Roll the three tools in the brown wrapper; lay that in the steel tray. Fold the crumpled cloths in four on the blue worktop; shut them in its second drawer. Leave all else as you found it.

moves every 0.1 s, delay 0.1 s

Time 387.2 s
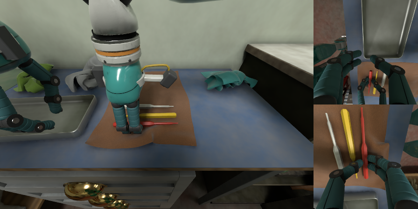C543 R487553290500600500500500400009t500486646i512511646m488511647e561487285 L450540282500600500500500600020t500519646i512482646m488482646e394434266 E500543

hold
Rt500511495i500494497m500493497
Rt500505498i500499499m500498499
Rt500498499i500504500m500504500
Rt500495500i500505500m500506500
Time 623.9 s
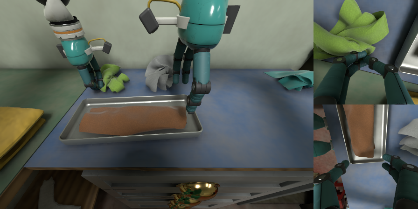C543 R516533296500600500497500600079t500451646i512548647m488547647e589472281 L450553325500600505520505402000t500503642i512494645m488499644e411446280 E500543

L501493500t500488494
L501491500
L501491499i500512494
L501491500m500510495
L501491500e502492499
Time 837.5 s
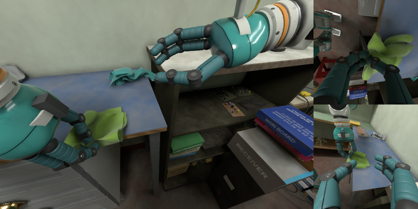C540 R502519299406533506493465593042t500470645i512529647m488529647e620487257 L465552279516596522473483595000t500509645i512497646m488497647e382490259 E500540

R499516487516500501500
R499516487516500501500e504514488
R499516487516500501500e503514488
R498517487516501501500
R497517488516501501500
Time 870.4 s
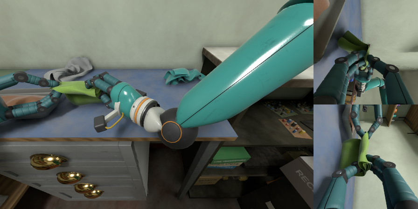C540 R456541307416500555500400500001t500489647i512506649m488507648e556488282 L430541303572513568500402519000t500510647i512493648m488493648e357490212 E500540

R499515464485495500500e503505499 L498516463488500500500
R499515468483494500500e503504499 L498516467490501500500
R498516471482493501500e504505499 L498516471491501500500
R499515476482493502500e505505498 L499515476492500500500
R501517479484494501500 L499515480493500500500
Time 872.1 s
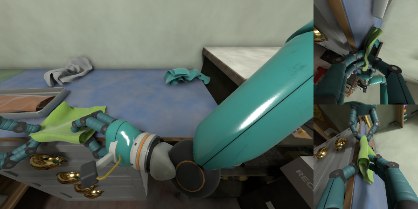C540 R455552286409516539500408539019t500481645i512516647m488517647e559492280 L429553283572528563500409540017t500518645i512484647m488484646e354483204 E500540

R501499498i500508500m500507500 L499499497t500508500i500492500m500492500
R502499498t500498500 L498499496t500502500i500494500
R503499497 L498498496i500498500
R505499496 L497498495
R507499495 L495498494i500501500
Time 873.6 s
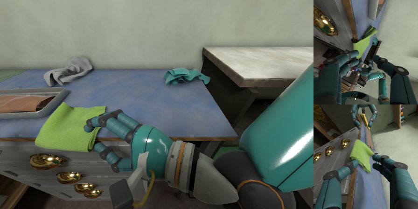C540 R467548279409516539500408539032t500475646i512524647m488524647e570488280 L418547272572528563500409541032t500525645i512476646m488476646e353468201 E500540

L500500500
hold
R501500500t500496500i500504500m500504500 L500500500500501500500
R504499500499500500500 L500497503502502501500t500496499i500503499m500503499
R509497500497499501500 L500493506505504503500t500501500i500499500m500499500
R515494501495499501500 L500488510507506505500t500496499i500503499m500503499
R520492501493500501500m500501500 L501484514509508507500t500492498i500506499m500506499
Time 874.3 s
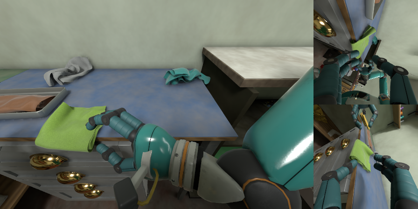C540 R470547279409516537501409542039t500471646i512527647m488527647e574486280 L419545274574527561505407536030t500524645i512477646m488477646e353466203 E500540

R522491501492500502500e520484497 L501482515511510508500t500490497i500508498m500508498
R522491501492499502500 L501482515511510508500t500503501i500498501m500498501
R521490501493499502500 L501482515511510508500
R521492501493500502500 L501484515511509508500
R522491501493500502500e528490491 L503485516510509508500t500503501
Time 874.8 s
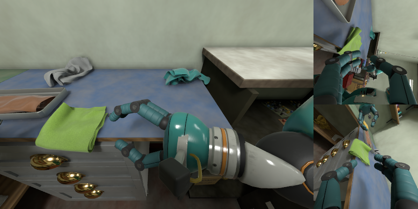C540 R481543280408518534503416554040t500471646i512528647m488528647e586478277 L419536282580527553523404514027t500522645i512478646m488478646e354462207 E500540

R522491501492499502500e532492487 L506487517510510508500
R522491501492499502500e529490486 L510490518511510508500
R521490501493499502500 L512493518511509507500
R521491501493499502500 L514495518511509507500
R521492502492500502500e524489485 L515497519511510508500
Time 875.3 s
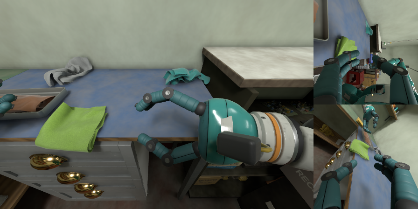C540 R492538280407519531505423564040t500471646i512528647m488528647e598473272 L423530290585529545536407492029t500524645i512477646m488477646e354465211 E500540

R521491504492500502500e526490482 L516497519511510508500
R521490504492499502500e522488484 L516496519510509508500
R520490505492499502500e516484487 L516496519510509508500
R519491506491499502500e515486487 L515497519511509508500
R518490507491499502500e514487485 L515496519511509508500
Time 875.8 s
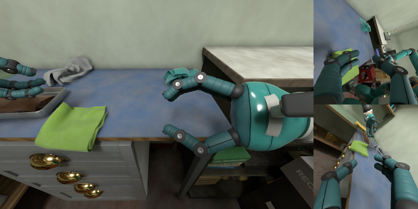C540 R504532282406521527508435576040t500471646i512528647m488528647e611464262 L433528301588534534545419464029t500524645i512477646m488477646e356473222 E500540

R519491507491500502500e511486488 L516497519510509508500
R519490508491500502500e509484489 L516495519511510508500
R518492508490499502500e509488489 L516498518510510508500
R518490509491499502500e509488489 L516496519511509508500
R519490508491499502500e507488489 L516496519511509508500
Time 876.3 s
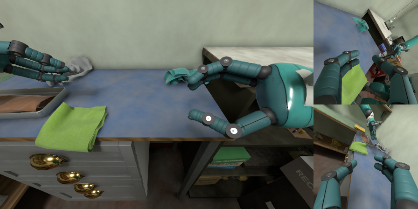C540 R515527286405521522509449586040t500471646i512528647m488528647e616457255 L442526311588540526547435440029t500524645i512477646m488477646e360476234 E500540

R519491507490500502500e507490489 L515496519511510508500
R518489508491500503500e506490490 L516495519511510508500
R518492508490499502500e505493492 L517499518510509508500
R518490508491499502500e506493490 L518498519511509508500
R519490508491500502500e506494490 L521501518511509508500
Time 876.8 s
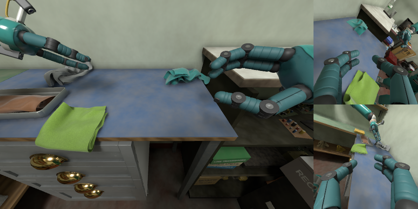C540 R525522290404521518509465593040t500471646i512528647m488528647e620452250 L451525321586548519542456421029t500524645i512477646m488477646e367478248 E500540

R519491508491500502500e505496491 L523506518510509508500
R518491508491499503500e505497492 L525508519511509508500
R518490508491499503500e505498492 L527508519511510508500
R518491507490499502500e505499492 L528511518510510508500
R519490508491500502500e504498492 L528510518511509508500
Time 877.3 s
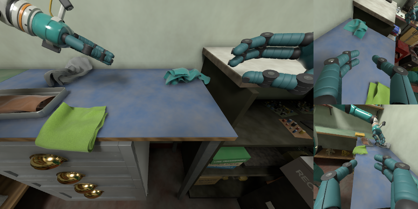C540 R535517294403519513510482598040t500471646i512528647m488528647e622451245 L464529331581557514531479407029t500524645i512477646m488477646e379481262 E500540

R519490508491500502500e502497495 L527509518511509508500
R517492507491499502500 L527511518511509508500
R514494506493499502500 L527512518511509508500
R510495504495500501500 L527510518511509508500
R505497502 L528509518511509508500
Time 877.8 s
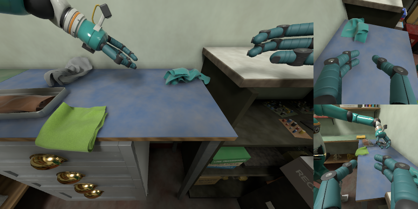C540 R543513297402518510509496600040t500471646i512528647m488528647e623449244 L477534339575564513517500401029t500524645i512477646m488477646e392483271 E500540

L528510518511509508500
L528511518511509508500
L526510518511509508500
L521508514508507506500
L515506509506505504500
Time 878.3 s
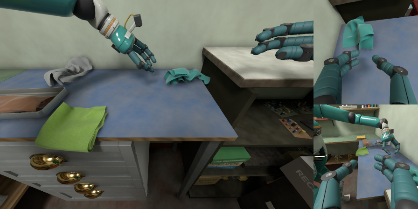C540 R545512297402518509509498600040t500471646i512528647m488528647e623449243 L492540349568572514497521402029t500524645i512477646m488477646e411484280 E500540

L507503504
hold
hold
L500500500
Lt500496500i500504500m500504500
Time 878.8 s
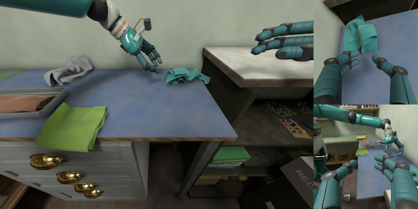C540 R545512297402518510509498600040t500471646i512528647m488528647e623449243 L496542351566574515492526404029t500524645i512477646m488477646e417484282 E500540

L502502502499499500500t500497500i500502500m500502500
L504504504499497501500i500502500m500502500
L508507506498495501500t500497499i500502499m500502499
L511510508498493501500t500492497i500506498m500506498
L512512508497492501500t500498500i500501500m500501500
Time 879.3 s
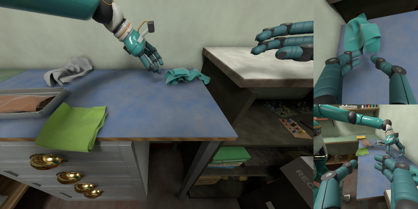C540 R545512297402518510509498600040t500471646i512528647m488528647e623449243 L499545354564575517499523403019t500518644i512482645m488482645e422485282 E500540

L511512507497493501500t500496499i500503500m500503500
L512513507499495500500t500504502i500498502m500498502
L512513506500498500500i500499501m500499501
L509511503
L507508501i500499500
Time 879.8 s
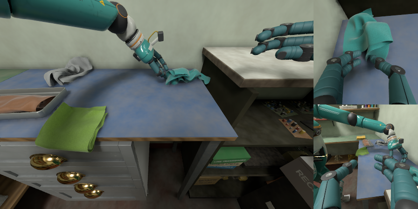C540 R545512297402518510509498600040t500471646i512528647m488528647e623449243 L505551357562576519505521402020t500519645i512482647m488482647e431488283 E500540

hold
hold
hold
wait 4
L500501500
hold
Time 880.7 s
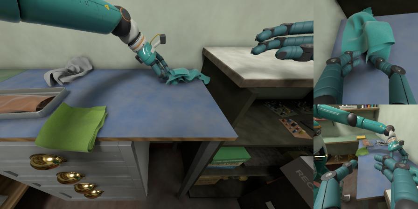C540 R545512297402518510509498600040t500471646i512528647m488528647e623449243 L506552357562576520505521402021t500520646i512481647m488482647e434489283 E500540

hold
hold
Lt500495500i500505500m500505500
hold
Lt500495500i500505500m500505500
Lt500495500i500505500m500505500
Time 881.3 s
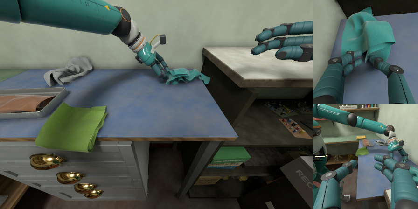C540 R545512297402518510509498600040t500471646i512528647m488528647e623449243 L506553357562576520505521402012t500515646i512485647m488486647e434489283 E500540

Lt500495500i500505500m500505500
Lt500495500i500505500m500505500
Lt500495500i500506500m500505500
Lt500495500i500506500m500505500
Lt500495500i500506500m500506500
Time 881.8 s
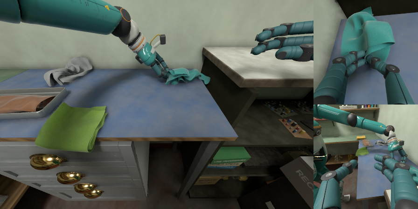C540 R545512297402518510509498600040t500471646i512528647m488528647e623449243 L506553357562576520505521402000t500508646i512492647m488492647e434489283 E500540

Lt500494500i500506500m500506500
L500500499t500495499i500505499m500504499
Lt500489495i500510496m500509496
L500500498t500481490i500517492m500516493
Lt500475486i500521489m500519490
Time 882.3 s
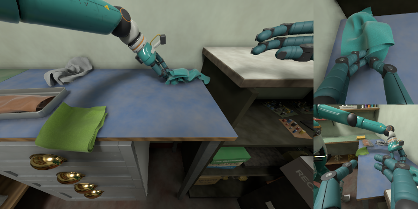C540 R545512297402518510509498600040t500471646i512528647m488528647e623449243 L506553356562576520505521402000t500505646i512495648m488497647e433489283 E500540

hold
Lt500480488
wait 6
L499493498
L499486497
L498476496e484481503
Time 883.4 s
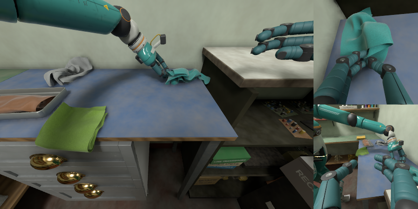C540 R545512297402518510509498600040t500471646i512528647m488528647e623449243 L506551356562576520505521402000t500502645i512496647m488502645e430487283 E500540

L499469494
L500465493
L502466491
L502465492
L503466492
